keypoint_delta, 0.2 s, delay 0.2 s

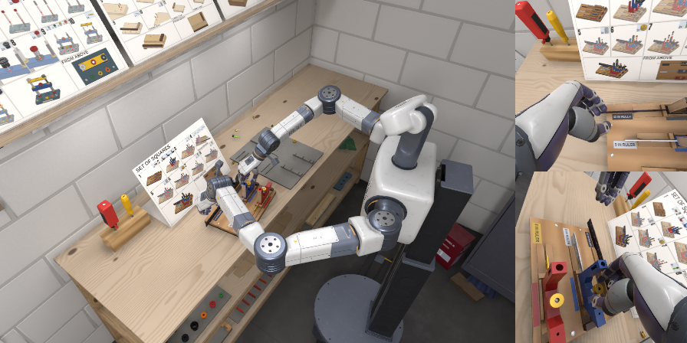R -48 1159 1117, 0 100 0, -92 0 -40, 14, tips 15 27 124, 15 68 125, 7 44 74, -10 40 66, -22 40 59. L -185 1105 950, 27 91 32, 96 -24 -11, 18, tips 15 -31 124, 21 -64 125, 4 -63 125, -12 -64 122, -27 -66 110. Base. Camera 1253, 0 70 72, 100 1 0

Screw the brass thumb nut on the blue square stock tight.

R501501500493500497506500503t500505500i500495500m500500500r500500499l500500499 L500500500504499500496501501t500500500i500499500l500500500 B500500500
